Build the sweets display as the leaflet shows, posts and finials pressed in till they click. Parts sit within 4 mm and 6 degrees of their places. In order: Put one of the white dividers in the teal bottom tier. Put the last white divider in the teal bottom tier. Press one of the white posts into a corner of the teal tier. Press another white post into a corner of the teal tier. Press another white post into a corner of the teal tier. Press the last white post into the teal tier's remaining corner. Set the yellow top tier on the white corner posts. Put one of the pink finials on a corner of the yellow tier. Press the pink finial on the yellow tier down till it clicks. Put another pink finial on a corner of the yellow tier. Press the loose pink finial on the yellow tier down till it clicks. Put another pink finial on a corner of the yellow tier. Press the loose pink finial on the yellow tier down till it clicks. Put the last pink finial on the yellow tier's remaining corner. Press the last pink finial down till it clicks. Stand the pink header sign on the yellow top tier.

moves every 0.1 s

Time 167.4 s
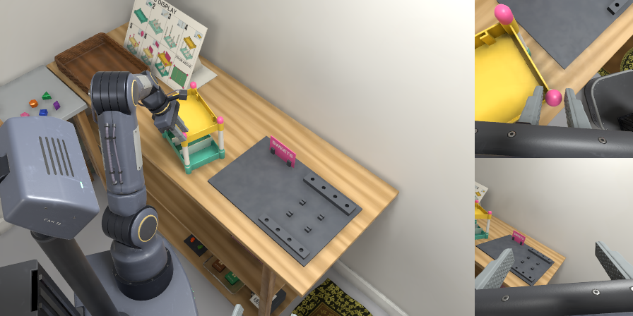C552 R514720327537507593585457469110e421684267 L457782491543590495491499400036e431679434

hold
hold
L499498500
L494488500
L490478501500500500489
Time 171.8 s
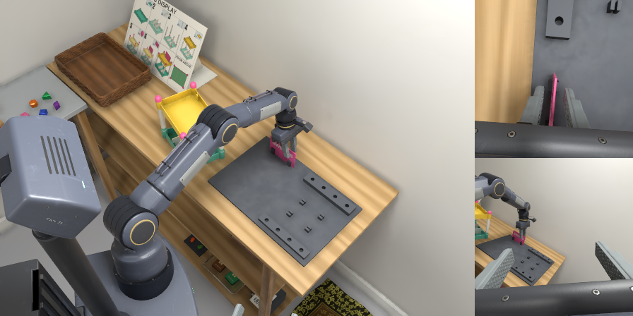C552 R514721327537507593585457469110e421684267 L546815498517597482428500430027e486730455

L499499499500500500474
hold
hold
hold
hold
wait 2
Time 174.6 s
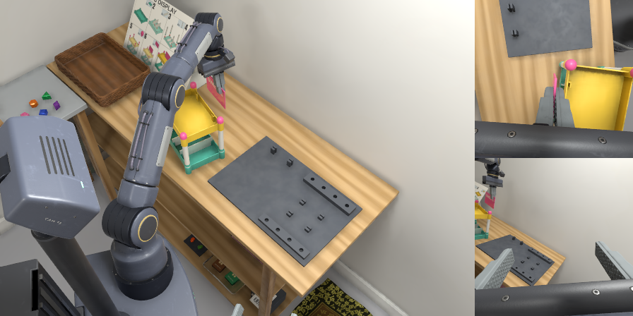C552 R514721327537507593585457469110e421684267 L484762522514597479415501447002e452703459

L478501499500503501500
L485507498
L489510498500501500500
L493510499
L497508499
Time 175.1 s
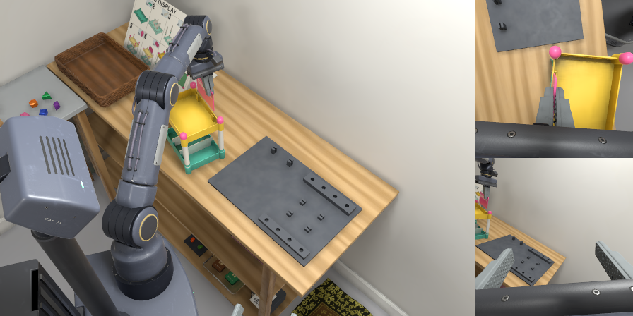C552 R514721327537507593585457469110e421684267 L477765522512597479414500450002e449701459

hold
L500501498501500500500
hold
hold
hold
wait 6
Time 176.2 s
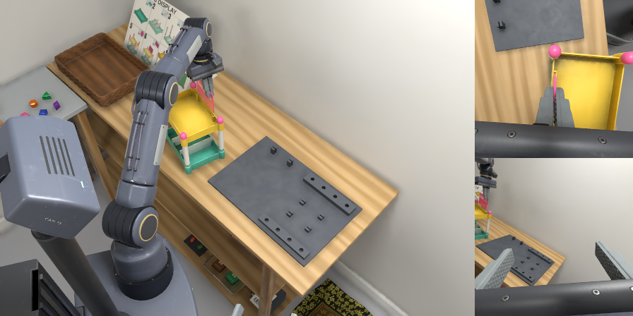C552 R514721327537507593585457469110e421684267 L477767522512597479414500450002e449701459

L499502499
L499505498
L499507498
L500507499
L500507499
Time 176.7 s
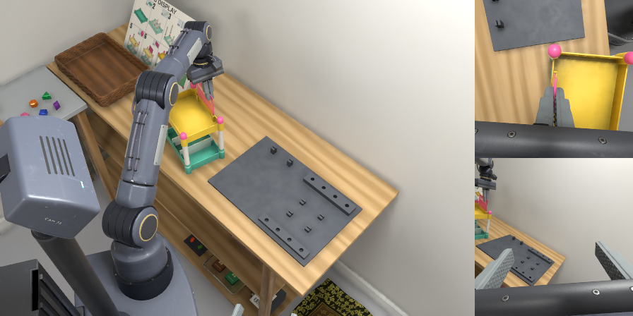C552 R514721327537507593585457469110e421684267 L477770521512597479414500450002e449701459

L499506499
L499504499
hold
hold
hold
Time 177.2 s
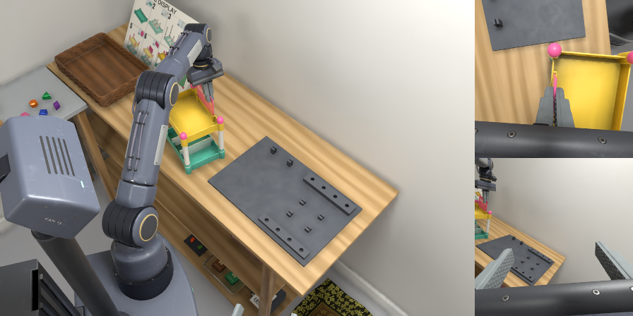C552 R514721327537507593585457469110e421684267 L476772521512597479414500450002e449701459

hold
hold
hold
hold
hold
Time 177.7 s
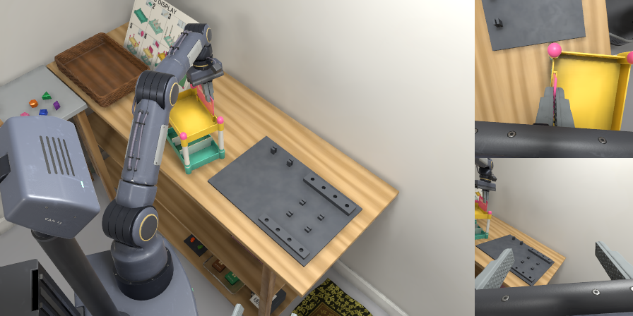C552 R514721327537507593585457469110e421684267 L476772521512597479414500450002e449701459

L500504499
L500509498
L500513498
L499511499500500500524
L499507499
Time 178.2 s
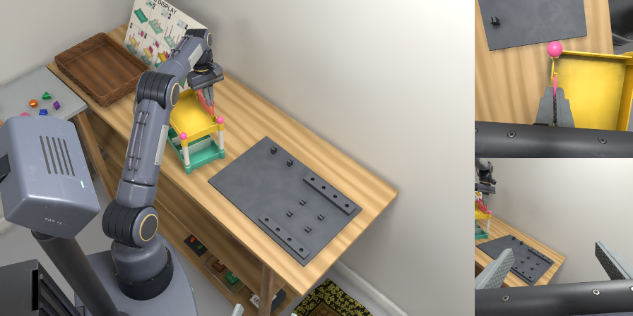C552 R514721327537507593585457469110e421684267 L476777521512597479414500450002e449702460

hold
hold
hold
hold
L500497499
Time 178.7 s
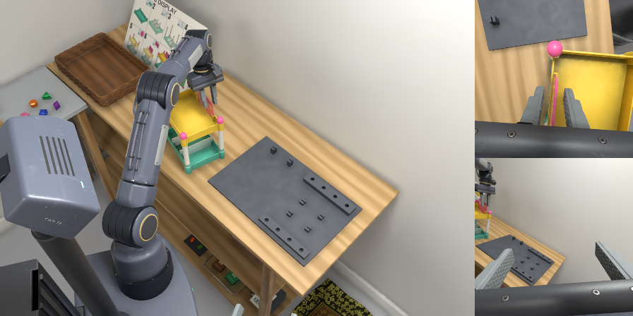C552 R514721327537507593585457469110e421684267 L476777521512597479414500450026e449702460

L501487496
L504476493
L507470490500498499500
L511472488498496499514
L520478485496491498500
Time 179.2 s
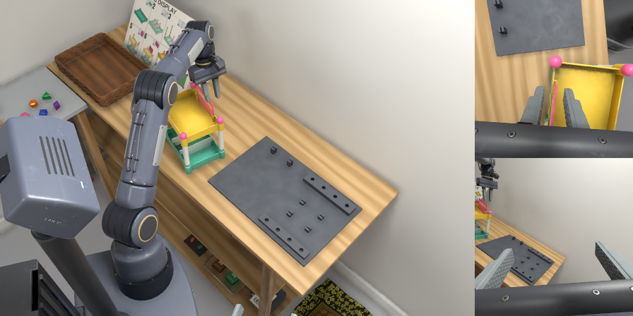C552 R514721327537507593585457469110e421684267 L480766517514597478416500446027e449698457

L531485483495487496500
L541493480494484495500
L547499479494483495500
L550504478494483495500
L549506479494484494500
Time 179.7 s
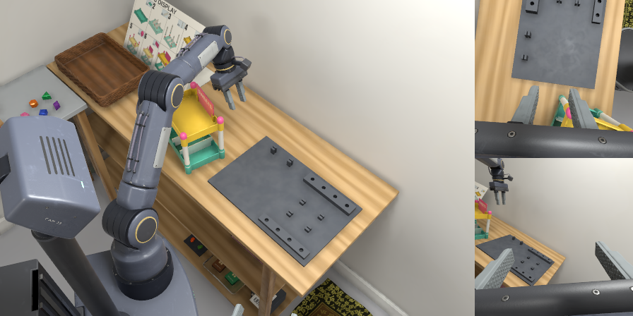C552 R514721327537507593585457469110e421684267 L503765507529592474435499424040e453696453

L548507479495485493500
L542507481496486494500
L535505484498489496500
L526504488499493497500
L516502492
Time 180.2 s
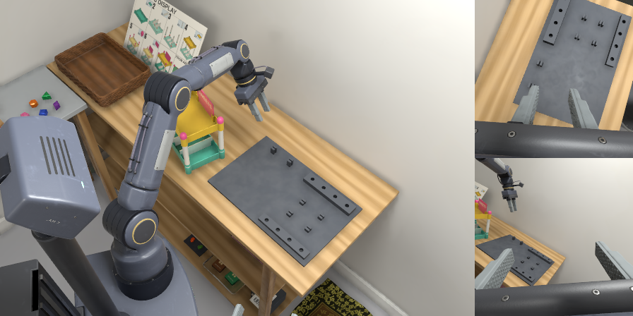C552 R514721327537507593585457469110e421684267 L520768500540589476449500414040e457695450

L508501495
L503499498
hold
L499499499
hold
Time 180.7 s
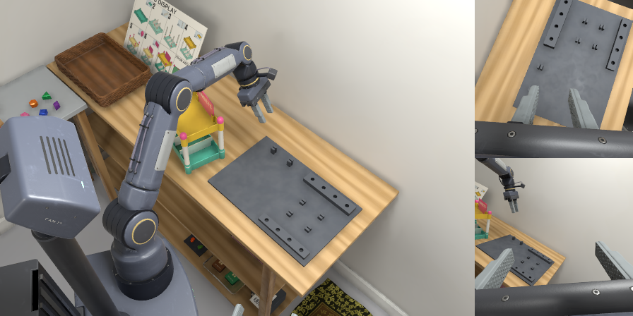C552 R514721327537507593585457469110e421684267 L523768499541588476450500413040e458695450

hold
hold
hold
hold
hold
